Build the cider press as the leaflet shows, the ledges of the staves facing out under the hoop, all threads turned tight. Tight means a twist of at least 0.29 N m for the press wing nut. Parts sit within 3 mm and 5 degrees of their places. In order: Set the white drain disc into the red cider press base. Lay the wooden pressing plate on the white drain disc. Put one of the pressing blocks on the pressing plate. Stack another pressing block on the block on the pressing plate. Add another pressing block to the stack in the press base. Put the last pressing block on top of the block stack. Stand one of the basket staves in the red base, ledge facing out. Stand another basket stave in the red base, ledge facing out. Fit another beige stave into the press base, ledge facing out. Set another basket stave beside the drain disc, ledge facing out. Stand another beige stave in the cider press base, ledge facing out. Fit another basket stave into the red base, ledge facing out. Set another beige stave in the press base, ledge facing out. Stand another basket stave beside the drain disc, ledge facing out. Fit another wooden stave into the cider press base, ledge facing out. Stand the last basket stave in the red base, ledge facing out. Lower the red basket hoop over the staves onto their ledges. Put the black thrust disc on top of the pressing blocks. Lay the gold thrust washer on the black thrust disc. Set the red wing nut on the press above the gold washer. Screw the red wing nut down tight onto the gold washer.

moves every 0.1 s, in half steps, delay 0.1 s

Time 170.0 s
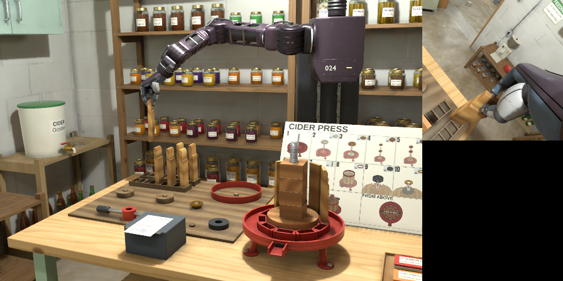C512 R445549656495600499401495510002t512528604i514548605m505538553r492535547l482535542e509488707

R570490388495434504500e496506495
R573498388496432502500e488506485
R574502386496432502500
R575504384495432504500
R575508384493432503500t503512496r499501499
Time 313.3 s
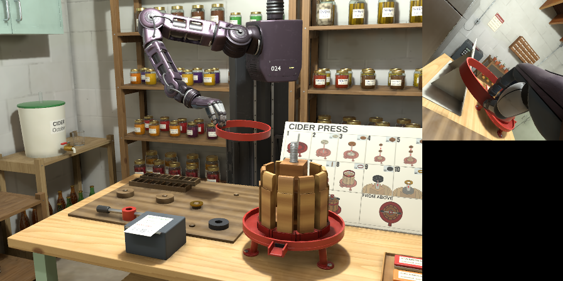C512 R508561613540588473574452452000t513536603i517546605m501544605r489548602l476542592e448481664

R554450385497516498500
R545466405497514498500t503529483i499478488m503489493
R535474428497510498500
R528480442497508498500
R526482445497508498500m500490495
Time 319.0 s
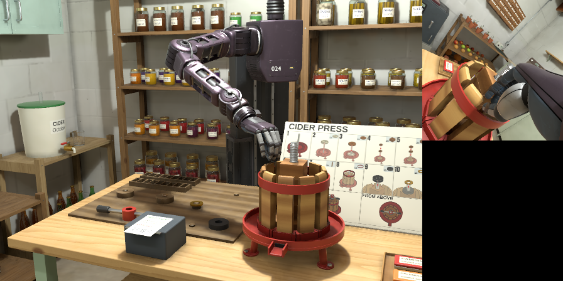C512 R537570535522593470555463425009t512530604i517551605m503550605r489553601l476550592e477507610

Rt500498501r500499501l501503500
hold
Rl500501500
R501486503
R499462504
R481454514505512503500t500489500i501511500m500511500r500511500l500510500
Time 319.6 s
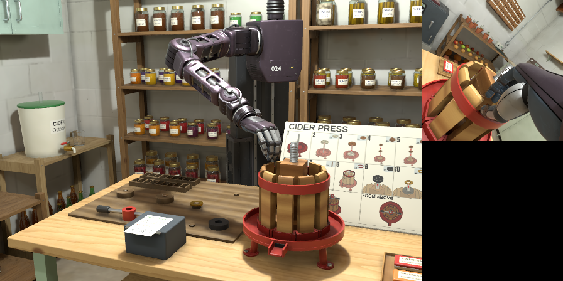C512 R537569535522593470555463425013t512526605i517552605m503552605r490553602l477554592e476507610

R450470529515528510500t500477500i501523500m500523500r500519500l500522499
R423506541523540513500t501474500i500526500m500522501r500524500l499522498e465466528
R414546544526544512500m500517499l501514498e471490526
R422580540525542509500t500491499r500510499
R433606533522536507500l501502499
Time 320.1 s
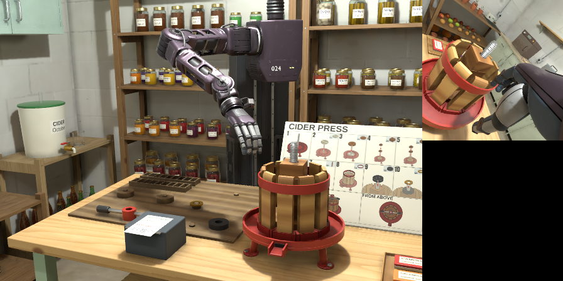C512 R521570543508598480534479408066t513500605i517579606m503578606r489578603l476579590e470499615

R448614525518528505500l500502499
R452622526517526504500
R453620524514524504500
R453618524514524504500e529556488
R462606521512520503500
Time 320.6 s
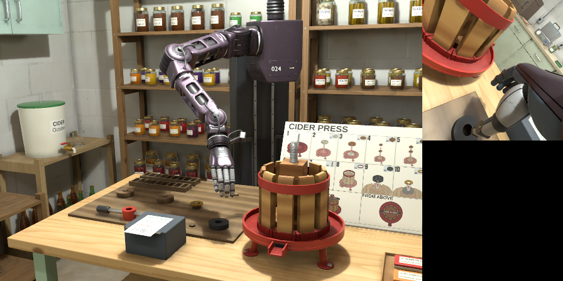C512 R507599549502600495511494401069t512499604i517580606m503580605r489580602l477579590e472511615

R474586514508514503500
R486558510503508502500
R497526505
hold
hold
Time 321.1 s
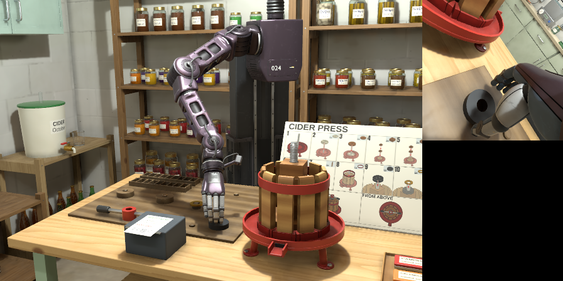C512 R502615552500600500502500400069t512499604i517580606m503580605r489580602l477579590e478522614

hold
R500510500
R498524499
R500532500
R502528501
R502516501
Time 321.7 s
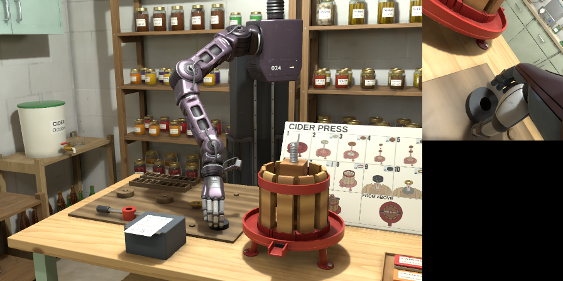C512 R502618552500600500502500400069t512499604i517580606m503580605r489580602l477579590e480525614

hold
hold
Rt500507500i500495500m501494500r500494500l500495501
Rt500511500i500489500m501489500r500489500l500494501
Rt500502500i501500500m500499500r500494500l500498501
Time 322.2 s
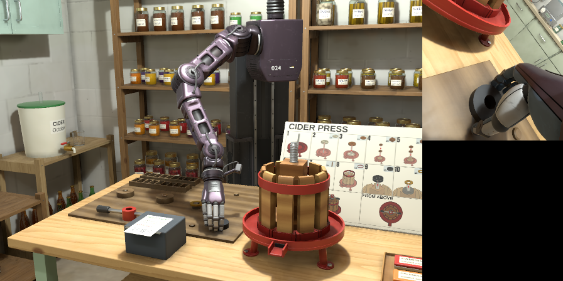C512 R502621552500600500502500400062t512502604i517577606m503577605r489577602l478575592e481527614

Rt501508500i500497500m500498500r500495500l499499499
Rt501517499i500494500m500498500
R502500501t502529495i500485499m500491499r500497500l499498499
Ri500486499
Rt502525495i499483499m500489499r500496500l500497500
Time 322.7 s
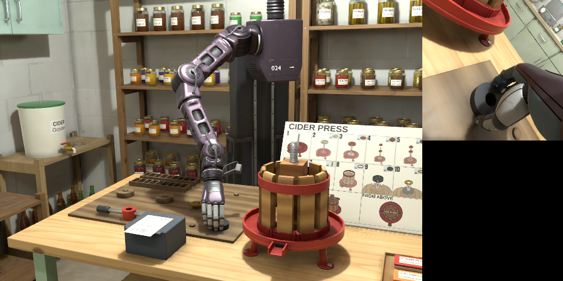C512 R502622552500600500502500400049t513511604i518573606m503573605r489570602l477571591e481527614

Rt502525495i499482498l500497500
hold
R501496503t501522496i499485499m501490499
R501482503t501519497i499488499m501492499
R501468503t500515497i499490499m501493499
R502460501t500513498i500491499m501494499
R503462502t500512498
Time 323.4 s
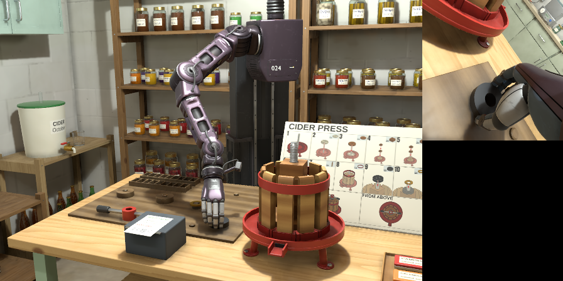C512 R502619552500600500502500400049t513511605i518573605m503572605r489566602l477568591e479525614

R502474501t500514499
R502488501t501515498i499491500
hold
Rt501518498i499490500
Rt501519497i499489499m500493499
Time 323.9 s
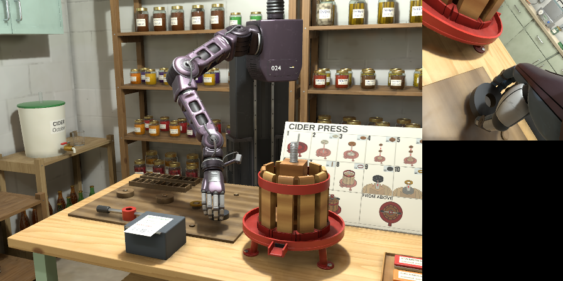C512 R502614552500600500502500400050t513510604i518572605m504572605r489566602l477568591e477521614

R506480499t501520497i499488499
R514450493500502500500e491464492
R525416483500504500500e493442486
R538390475500506500500t501519497i500489499
R544374469500508500500
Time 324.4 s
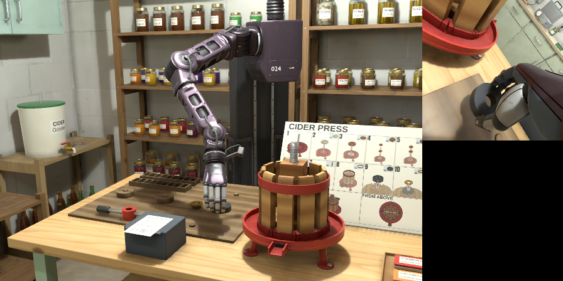C512 R504606550500600500500500400049t513510604i518572605m503572605r489566602l477568591e476515613

R547372468502508501500
R550370468502506501500t501517497e506436487
R551370466502506501500t501517498i499490500e514436483
R556374462499508502500t500516498m501494499e529442478
R563380458499510502500
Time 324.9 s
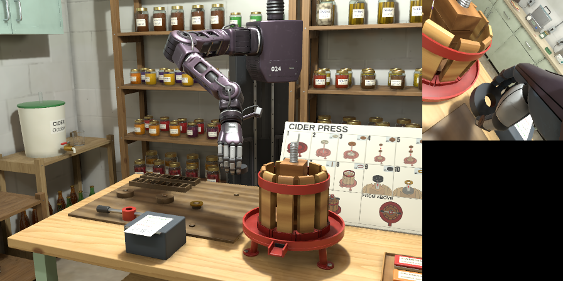C512 R515575542499600500494500400049t513510604i518572605m503572605r489566602l477568591e477499610

R572390452499512502500
R580398443502512501500t501519497i499489499m500493499
R589420436501514503500t501520497i499488499
R599450429499516502500
R592484436499514502500e630508458
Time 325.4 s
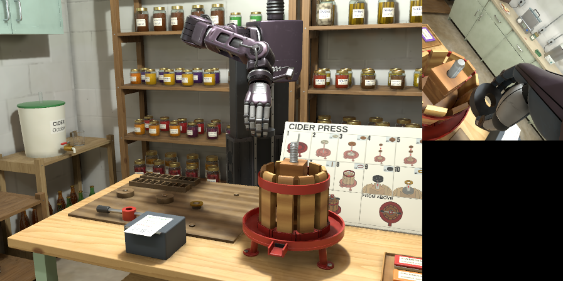C512 R533550528498600501484501401049t513510604i518572605m503572605r489566602l477568591e493489601

R567512456499510502500t501519497i499489499m501493499
R537522476497506501500
R515516491
R504506498t501517497
hold
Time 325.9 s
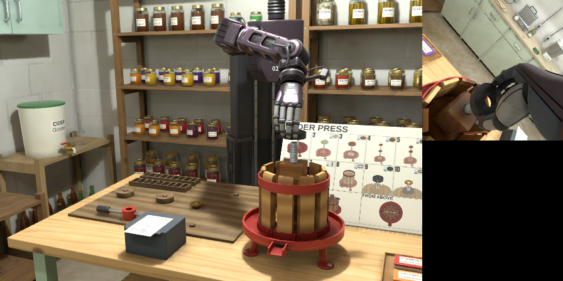C512 R548551517498600501476501403049t513510604i517572605m503572605r489566602l477568591e515493595

Ri500490499
Rt501517498
hold
Rt501516498i499490500m501494499
Rt501515498i499491500
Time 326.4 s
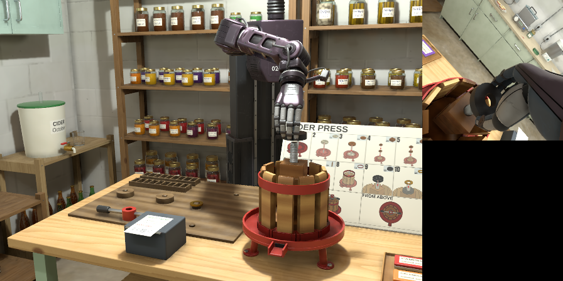C512 R548551517498600501476500403049t513510604i518572605m503572605r489566602l477568591e515493595

hold
R501498506t501516498
Rt501518497i499489499m500493499
hold
R501496503
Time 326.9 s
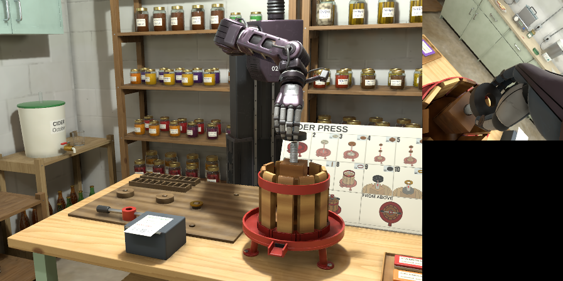C512 R548551517498600501476500403050t513510604i518572605m504572605r489566602l477568591e515493595

Rm501493499
Rt500516498i499490500
R502508504
R502518504t500515498m501494499
R502526504t500516498
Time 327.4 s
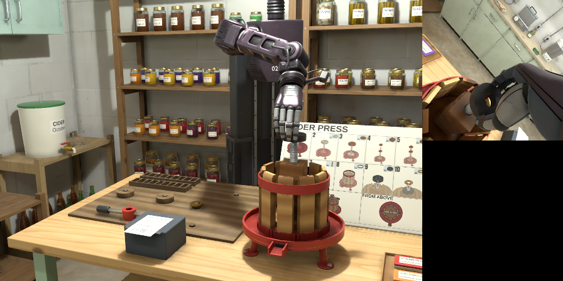C512 R548553517498600501476500403050t513510604i517572606m503572605r489566602l477568591e515493595

R502526504t501519497i500488499m501493499
R502524504t501520497
R501524506m501492499
R502524504i499488499
R502526504t501519497i499489499m500493499
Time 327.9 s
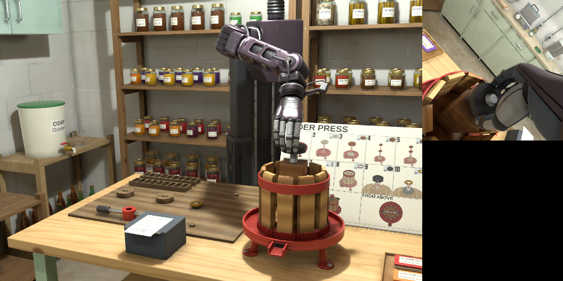C512 R548559518498600501476500403049t513510604i518572605m504572605r489566602l477568591e516497594

R502526504
R501522503
R501514503t501518498
Rt501517498i499490500
hold
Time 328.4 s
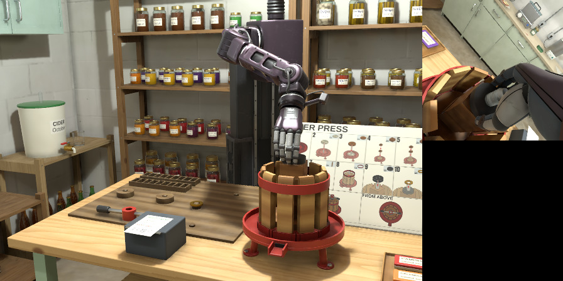C512 R548566518498600501476500403049t513510605i518572605m503572605r489566602l477568591e517501594

Rt501516498
Rt501518497i499489499
Rt500509500i499494500m500497500
Rt499500500i501500500m500500501
Rt500498500i500502500m500502500r500502500l500502500
Rt500496500i500504500m500504500r500505500l500504500
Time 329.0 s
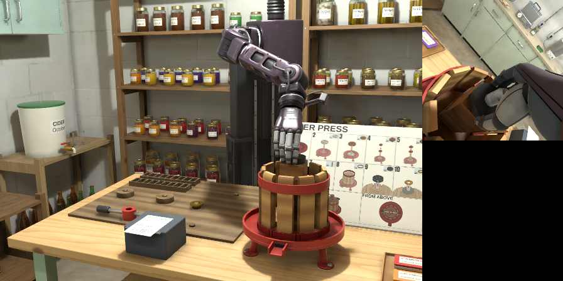C512 R548566518498600501476500403050t513509605i517572606m503572605r489566602l477568591e517501594

Rt500489499i500509500m500509499r500514500l500511499
Rt500490500i500508500m500507500r500512500
Rt500494500i500502500m500503500l501506499
Rt500499500l500503499
R502486504l500502499
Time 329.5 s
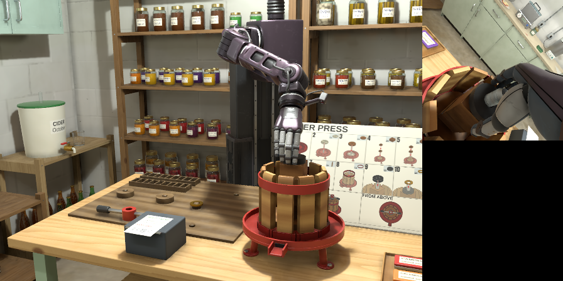C512 R548565518498600500476500403070t513498605i518581606m503580605r489579602l476579590e517501594

R502460504
R501434503
R501420503e493450500
R488428518500502500500t500505500i500497500m500495500r500495500l500495502e470448506
R464444548500506500500e431450515
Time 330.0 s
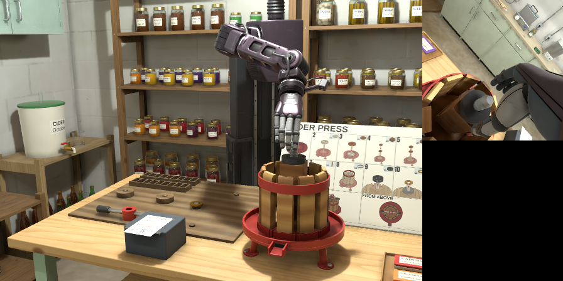C512 R548555518498600500476500403068t513499604i518579606m503580605r489580602l477579590e515495594

R440480573500508500500t500505500m500495500r500495500e400466525
R426516588500508500500t500504500i500497500m500496500r500496500l500499500e393484533
R426550588503508499500
R431568584503510499500i500497500
R436578580501510498500i500502500
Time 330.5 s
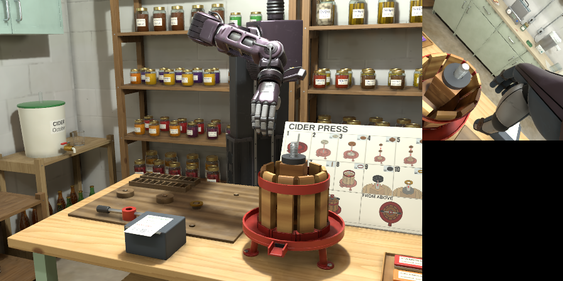C512 R534552534498600500471499404056t513505604i518575606m503573605r489573602l477572592e493488601

R436582580500508500500t500508500i500498500m500498500
R435582582500508500500t500501500m501500500e437532538
R435580582501508498500t500507500m500498500
R438578581501508498500t500497500m500501500l499504499e444544545
R437580578500508500500
